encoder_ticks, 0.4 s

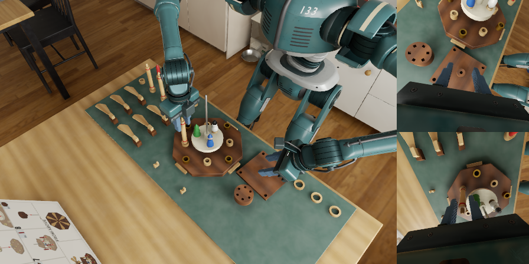R joints 107 12 -115 73 -68 76 -36, 530 -48 133, 1 -1 -100, -100 -2 -1, 28. L joints 90 71 -107 113 111 -44 -45, 429 210 70, 16 -60 -78, -96 -29 2, 46. Torso joints 400. Base. Camera 864 421 833, -39 -46 -79, -72 69 -5
3270,2180,740,2883,1278,2913,1638,28,3071,2852,826,3329,3315,1551,1531,46,400,0,0,2048

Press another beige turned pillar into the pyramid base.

3329,2201,764,2888,1318,2967,1593,28,3071,2851,826,3329,3314,1551,1532,46,400,0,0,2048
